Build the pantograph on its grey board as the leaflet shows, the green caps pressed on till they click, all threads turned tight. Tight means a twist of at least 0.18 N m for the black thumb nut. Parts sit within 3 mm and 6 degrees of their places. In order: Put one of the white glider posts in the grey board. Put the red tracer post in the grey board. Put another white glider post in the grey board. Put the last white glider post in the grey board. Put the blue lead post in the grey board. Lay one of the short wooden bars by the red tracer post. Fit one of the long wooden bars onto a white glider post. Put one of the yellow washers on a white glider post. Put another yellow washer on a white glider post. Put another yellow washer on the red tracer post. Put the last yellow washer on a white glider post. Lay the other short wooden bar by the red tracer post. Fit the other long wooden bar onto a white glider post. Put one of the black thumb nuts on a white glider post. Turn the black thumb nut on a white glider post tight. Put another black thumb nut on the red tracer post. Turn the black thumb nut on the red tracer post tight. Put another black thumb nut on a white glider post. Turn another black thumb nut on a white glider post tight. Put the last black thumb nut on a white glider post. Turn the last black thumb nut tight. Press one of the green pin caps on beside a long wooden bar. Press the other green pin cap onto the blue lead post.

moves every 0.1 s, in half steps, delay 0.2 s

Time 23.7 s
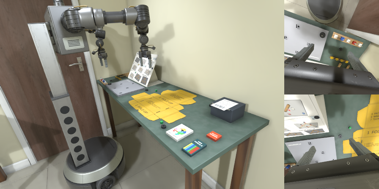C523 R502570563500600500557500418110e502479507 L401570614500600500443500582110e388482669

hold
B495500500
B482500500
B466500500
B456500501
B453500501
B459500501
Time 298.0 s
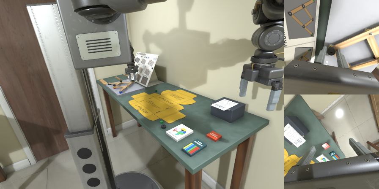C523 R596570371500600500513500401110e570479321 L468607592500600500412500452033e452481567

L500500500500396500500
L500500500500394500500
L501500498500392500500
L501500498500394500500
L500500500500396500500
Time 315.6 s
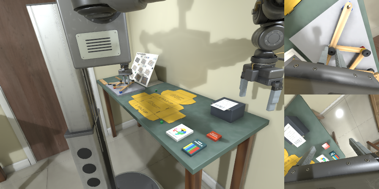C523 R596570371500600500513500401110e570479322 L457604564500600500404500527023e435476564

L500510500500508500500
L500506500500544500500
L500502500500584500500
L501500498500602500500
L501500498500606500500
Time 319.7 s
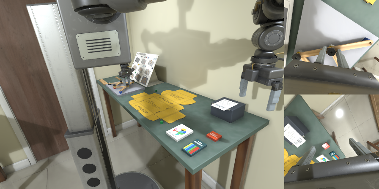C523 R596570371500600500513500401110e570479321 L457607564500600500441500419033e443475566

L500500500500394500500e489502499
L500500500500394500500
L501500498501392498500
L498500499500392500500
L500498500500394500500
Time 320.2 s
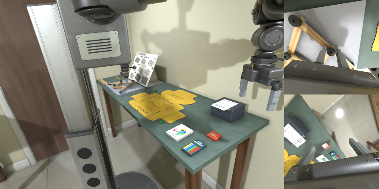C523 R596570371500600500513500401110e570479321 L457607564500600500535500406033e442476565

L502498501500394500500
L500500500500394500500
L500500500500394500500
L500500500500394500500
L500500500500394500500
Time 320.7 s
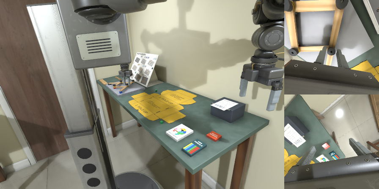C523 R596570371500600500513500401110e570479321 L457607564500600500597500476033e442476565

Re499500502 L500500500500394500500e492502498
L500500500500394500500
L498498499500394500500
L498498499500394500500
L500500500500394500500
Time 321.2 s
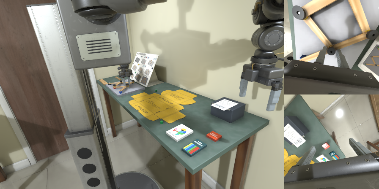C523 R596570371500600500513500401110e570479321 L457606564500600500574500567033e441476565

L500500500500394500500
L500500500500394500500
Re499500502 L500500500500392500500e492502498
L500500500500394500500
L500500500500394500500
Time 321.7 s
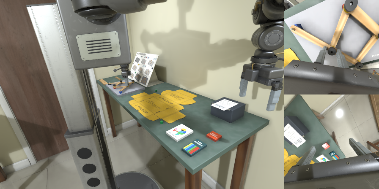C523 R596570371500600500513500401110e570479321 L457607564500600500487500599033e440476565

L498500499500394500500
L501500498500394500500
L501498498500400500467
L500498500500432500500
L500500500500468500500
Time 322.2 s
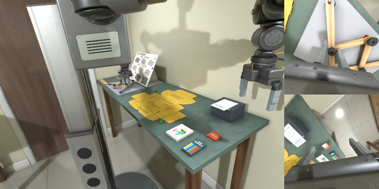C523 R596570371500600500513500401110e570479321 L457606564500600500411500546033e439476565

hold
hold
hold
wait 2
L500500500498542499500e496500500
L500500500498586499500
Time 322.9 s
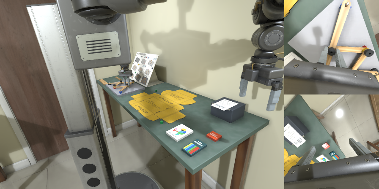C523 R596570371500600500513500401110e570479321 L457606564500600500406499533024e439476565

L500500500500606500500
L500500500500608500500
L501500498500608500500
L501500498500606500500
L503500499500608500500
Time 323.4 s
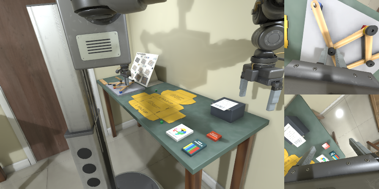C523 R596570371500600500513500401110e570479321 L457606564500600500457500590024e440476565

L503500499498608499500e497500501
L501500498498606499500
L501500498500606500500
L501500498500606500500
L501500498500608500500
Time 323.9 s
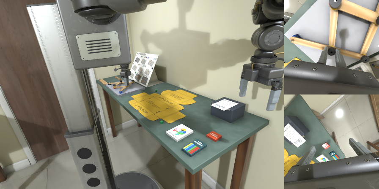C523 R596570372500600500513500401110e570479321 L457606564500600500551500586024e441476565

L501500498498608499500
L501500498498606499500
L501500498498606499500
L501500498500608500500
L501500498500608500500e497500501
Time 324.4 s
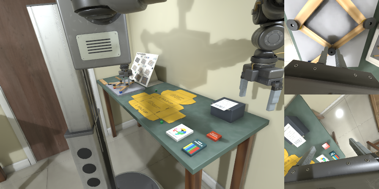C523 R596570372500600500513500401110e570479321 L457606564500600500600500506024e442476566

L501500498498606499500
L501500498498606499500
L501500498498608499500
L501500498498606499500
L501500498498608499500
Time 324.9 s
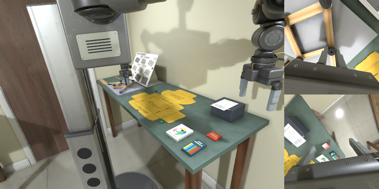C523 R596570372500600500513500401110e570479322 L457606564499600500561501421024e442476566

L501500498500606500500
L501500498500606500500
L501500498498606499500e497502501
L501500498498608499500
L500500500498608499500
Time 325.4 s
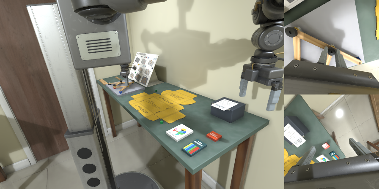C523 R596570372500600500513500401110e570479322 L457607564499600501468500405024e443475566

L500500500500600500510
L500500500500568500509
L500500500500532500500
L500500500
hold
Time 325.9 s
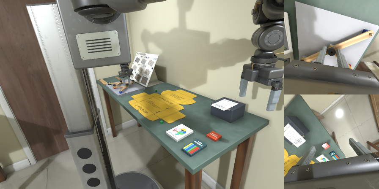C523 R596570371500600500513500401110e570479322 L457607564500600500410500456034e444475566

hold
hold
hold
L500500500500458500500
L500500500500414500500
L500500500500394500500
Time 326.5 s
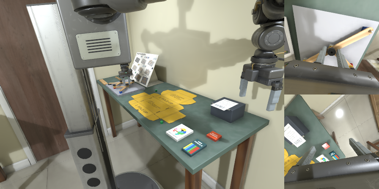C523 R596570371500600500513500401110e570479322 L457607564500600500415500448033e444475566

L500500500500394500500
L500500500500394500500e491502500
L500500500500394500500
L500498500500392500500
L498498499500394500500
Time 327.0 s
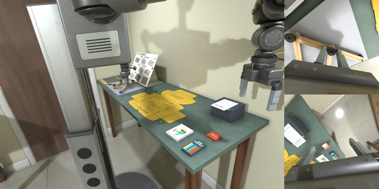C523 R596570371500600500513500401110e570479322 L457607564500600500495500400033e443476566

L500500500500394500500
L500500500500394500500
L500500500500394500500
L500500500500394500500
L500500500500394500500
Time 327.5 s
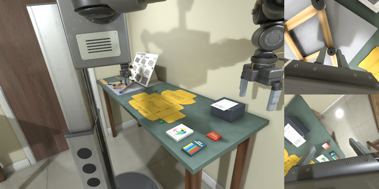C523 R596570371500600500513500401110e570479322 L457607564500600500580500439033e442476566

L501500498500394500500e491504500
L499500497502392501500
L500498500500394500500
L497498501500394500500
L500500500500394500500
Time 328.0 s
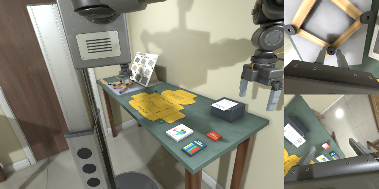C523 R596570371500600500513500401110e570479322 L457607564500600500595500532033e441476565

L501500498500394500500
L500500500500394500500
L500500500500394500500
L500500500500394500500e492502498
L498500499500394500500
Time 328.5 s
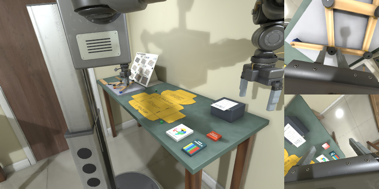C523 R596570371500600500513500401110e570479322 L457607564500600500527500596033e441476565

L498498499500392500500
L500498500500392500500
L500500500498394499500
L500500500498394499500
L500500500500400500467
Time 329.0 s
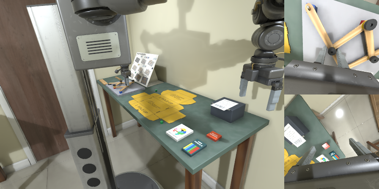C523 R596570371500600500513500401110e570479321 L457607564500600500435500576033e440476565

L500500500500432500500
Re499500502 L500500500500468500500e494504499
hold
hold
hold
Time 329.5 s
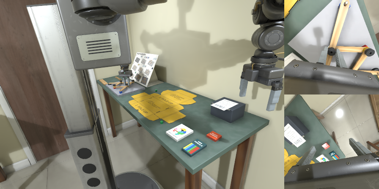C523 R596570371500600500513500401110e570479321 L457607564500600500406500534025e439477565

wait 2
L501500498500544500500
L501500498500586500500
L500500500500604500500
L500500500500606500500
L502500501500606500500
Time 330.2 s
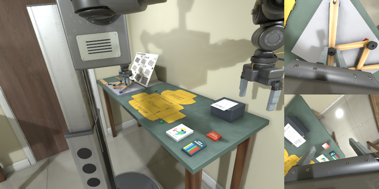C523 R596570372500600500513500401110e570479321 L457607564500600500427500568025e440476565

L503500499500608500500
L503500499500608500500
L503500499500606500500e497500501
L503500499501606498500
L503500499499606497500
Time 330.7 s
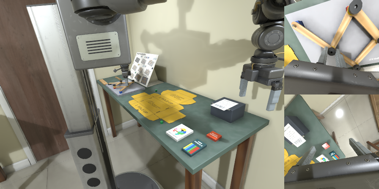C523 R596570372500600500513500401110e570479321 L457607564499600500516500599025e441476565

L501500498498606499500
L503500499500606500500
L503500499500606500500
L503500499498608499500
L501500498499608497500
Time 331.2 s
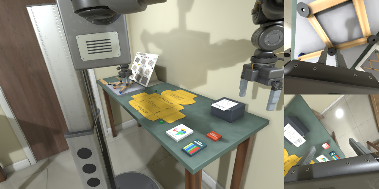C523 R596570372500600500513500401110e570479321 L457607564499600500590500543025e442476565

L501500498499606497500
L501500498500604500500e497500501
L501500498500606500500
L501500498498606499500
L501500498498606499500
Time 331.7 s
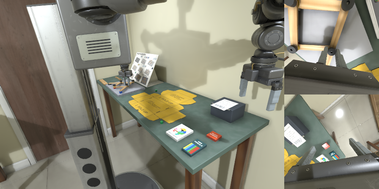C523 R596570372500600500513500401110e570479321 L457607564500600500586501449025e442476566

L501500498500606500500
L501500498500608500500
L501500498498608499500
L501500498498606499500
L501500498500606500500e497500501
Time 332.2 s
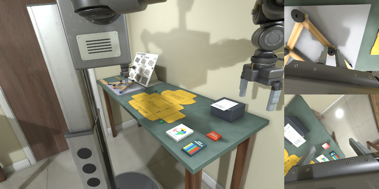C523 R596570371500600500513500401110e570479321 L457607564500600500506500400025e443476566

L501500498500606500500
L501500498498606499500
L500500500498600499510
L500500500500568500508
L500500500500532500500
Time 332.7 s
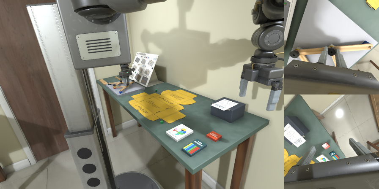C523 R596570371500600500513500401110e570479321 L457607564500600500421500438025e443476566

L500500500500510500500
hold
hold
hold
hold
L498498499500458500500
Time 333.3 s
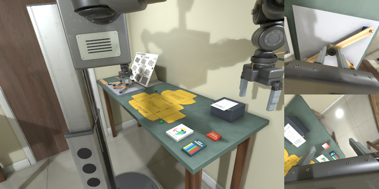C523 R596570371500600500513500401110e570479321 L457607564500600500409500458033e444476566

L498498499500414500500
L500500500500396500500
L501500498500394500500
L501500498500394500500e491502500
L500500500500394500500
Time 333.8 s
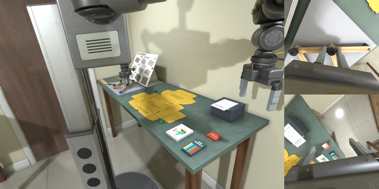C523 R596570371500600500513500401110e570479321 L457607564500600500457500410033e444476566

L500500500500394500500
L498500499500392500500
L500500500500392500500
L500500500500392500500
L500500500500394500500
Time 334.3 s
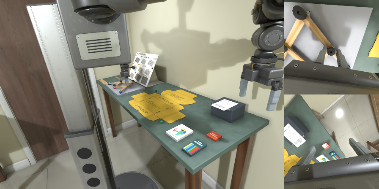C523 R596570371500600500513500401110e570479321 L457607564500600500551500414033e443476566

L500498500500394500500
L500498500500394500500
L501500498500392500500e491502500
L501500498500394500500
L500500500500394500500
